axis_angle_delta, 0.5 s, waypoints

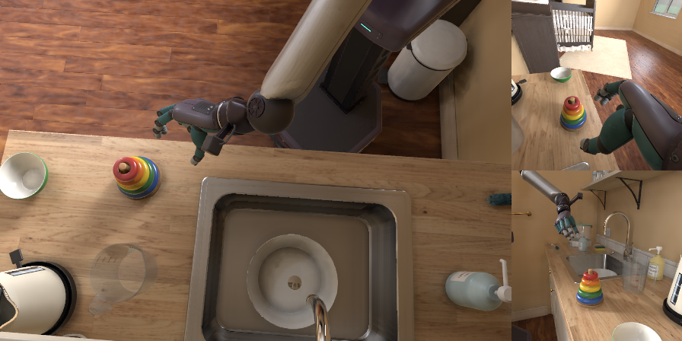R 671 54 412, 53 -1 -85, 16 -98 11, 72, tips 15 3 124, 24 91 125, 6 91 125, -10 40 66, -21 39 60. Camera 699 329 1125, -15 -19 -97, -76 65 -1

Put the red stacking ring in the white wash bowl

position: 11.5 -7.3 -6.9; rotation: 0.33 0.92 -0.21 11.9; gripper: 7.3; thumb: 0.0 0.0 0.0; middle: 0.0 0.0 0.0; little: 0.0 0.0 0.0
